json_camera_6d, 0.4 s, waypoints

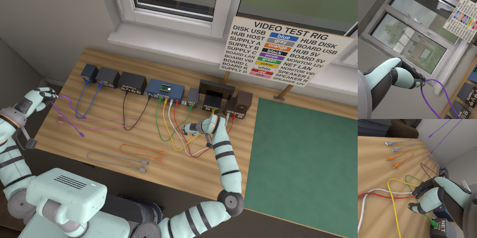R 55 70 988, 3 32 95, -97 -23 11, 20, tips 13 23 104, 20 56 105, 6 56 106. L -402 -75 656, 18 -29 94, -46 82 34, 0, tips 13 -34 105, 20 -38 104, 6 -40 106. Base. Camera 1792, -1 -38 -93
{"right": {"position": [0.055, 0.070, 0.988], "rotation": [-0.257, 0.917, -0.303, -0.966, -0.235, 0.109], "gripper": 0.020, "thumb": [0.013, 0.023, 0.104], "index": [0.020, 0.056, 0.105], "middle": [0.006, 0.056, 0.106]}, "left": {"position": [-0.402, -0.075, 0.656], "rotation": [0.871, 0.490, -0.018, -0.456, 0.824, 0.337], "gripper": 0.000, "thumb": [0.013, -0.034, 0.105], "index": [0.020, -0.038, 0.104], "middle": [0.006, -0.040, 0.106]}, "base": [0.000, 0.000, 0.000]}

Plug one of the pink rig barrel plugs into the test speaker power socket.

{"right": {"position": [0.055, 0.071, 0.989], "rotation": [-0.257, 0.917, -0.304, -0.966, -0.234, 0.110], "gripper": 0.020, "thumb": [0.013, 0.023, 0.104], "index": [0.020, 0.056, 0.105], "middle": [0.006, 0.056, 0.105]}, "left": {"position": [-0.402, -0.074, 0.656], "rotation": [0.872, 0.489, -0.021, -0.455, 0.826, 0.333], "gripper": 0.000, "thumb": [0.014, -0.046, 0.101], "index": [0.019, -0.036, 0.104], "middle": [0.005, -0.034, 0.103]}, "base": [-0.001, 0.001, 0.000]}
